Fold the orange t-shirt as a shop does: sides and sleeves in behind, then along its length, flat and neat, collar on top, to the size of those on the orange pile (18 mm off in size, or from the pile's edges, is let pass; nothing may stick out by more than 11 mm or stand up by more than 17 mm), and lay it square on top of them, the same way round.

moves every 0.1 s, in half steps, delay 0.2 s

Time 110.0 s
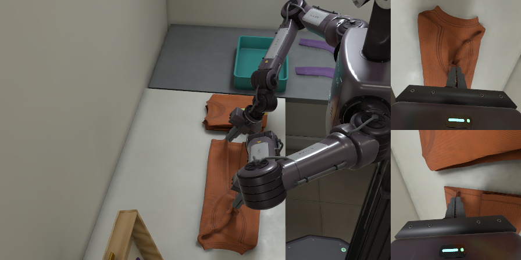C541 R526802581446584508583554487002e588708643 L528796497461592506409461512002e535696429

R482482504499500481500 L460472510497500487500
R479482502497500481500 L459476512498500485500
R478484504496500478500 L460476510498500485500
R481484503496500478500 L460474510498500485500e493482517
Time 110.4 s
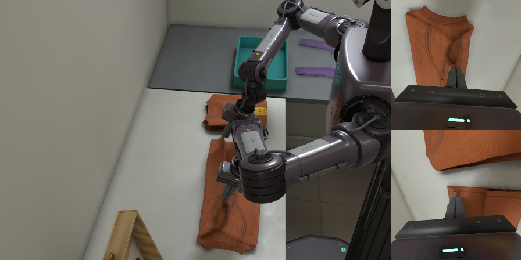C541 R522797582460591506590541487002e584707641 L518788500472596504405471513002e535691429

R481484503498500479500 L460474510498500485500e492480523
R482488504499500481500 L462484508498500485500
R482492504498500485500 L463494507498500485500
R481494503498500485500 L463498507497500487500
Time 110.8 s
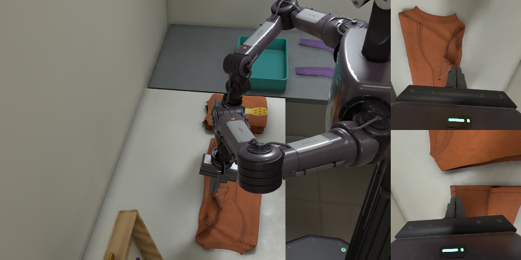C541 R518795583473596504595527486002e578705637 L510784502482598503403482513002e534687433

R481496503498500485500 L463500507497500487500
R481496503498500485500 L464500505498500485500
R485496502497500487500 L468500504497500487500
R498496499499500498500 L493500502499500498500
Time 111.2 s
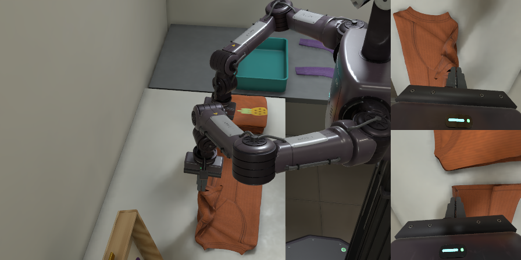C541 R513794583487599502598514485002e572704633 L500783504495600501401495514002e531687439

R513496497500500508500 L523500498500500508500
R522496496503500511500 L536500495503500513500
R522496496503500511500 L538500498503500511500
R519500497503500511500 L534502497503500511500
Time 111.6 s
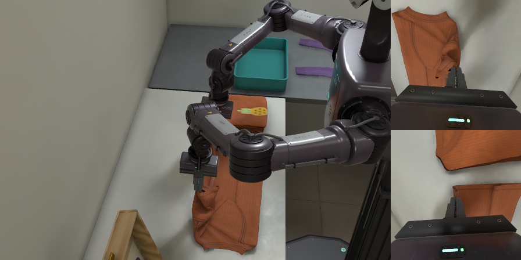C541 R512793584488599501598512485002e571704632 L499784504496600500401496514002e531687441

R518502496501500513500 L532504498501500511500e504500486
R518504496501500513500 L532510496501500511500e502502492
R519506497502500515500 L533516494501500511500e505506491
R522508496504500516500e518510511 L533520494503500511500e507512489
